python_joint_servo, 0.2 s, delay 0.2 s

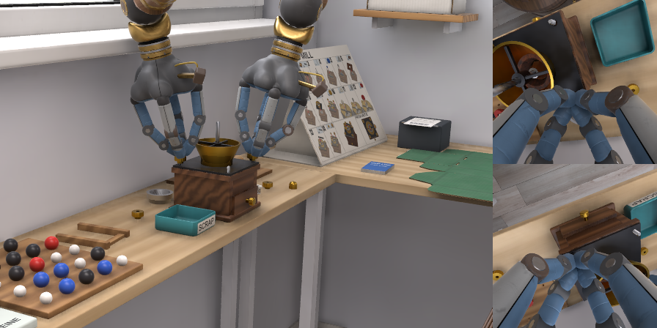R joints 32 60 -121 110 36 -66 78, 500 33 128, 22 18 -96, 91 31 26, 0, tips 0 -10 180, 12 -2 181, 4 9 179, -7 1 176. L joints 39 57 -101 81 74 -77 -26, 623 124 128, -20 -16 -97, -33 94 -8, 4, tips 0 12 178, 10 1 178, 2 -12 179, -7 -1 176. Torso joints 544. Camera 8 1529 461, 31 -92 -23, -94 -33 4
right.servo_j([0.558, 1.051, -2.119, 1.921, 0.623, -1.150, 1.354])
right.gripper.move(0.000)
right.move_thumb(0.000, -0.010, 0.180)
right.move_index(0.012, -0.002, 0.181)
right.move_middle(0.004, 0.009, 0.179)
right.move_ring(-0.007, 0.001, 0.176)
left.servo_j([0.683, 1.002, -1.767, 1.417, 1.286, -1.344, -0.447])
left.gripper.move(0.004)
left.move_thumb(0.000, 0.012, 0.178)
left.move_index(0.010, 0.001, 0.178)
left.move_middle(0.002, -0.012, 0.179)
left.move_ring(-0.007, -0.001, 0.176)
torso.move(0.544)

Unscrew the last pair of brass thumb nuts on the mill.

right.servo_j([0.356, 1.300, -2.290, 1.899, 0.689, -0.934, 0.781])
right.move_thumb(0.000, 0.005, 0.171)
right.move_index(-0.012, 0.000, 0.167)
right.move_middle(0.001, -0.012, 0.167)
right.move_ring(0.010, 0.000, 0.167)
left.servo_j([0.681, 0.998, -1.768, 1.410, 1.287, -1.340, -0.452])
left.gripper.move(0.000)
left.move_thumb(0.000, 0.000, 0.172)
left.move_index(-0.007, 0.000, 0.168)
left.move_middle(0.000, 0.009, 0.167)
left.move_ring(0.007, 0.000, 0.168)
torso.move(0.543)
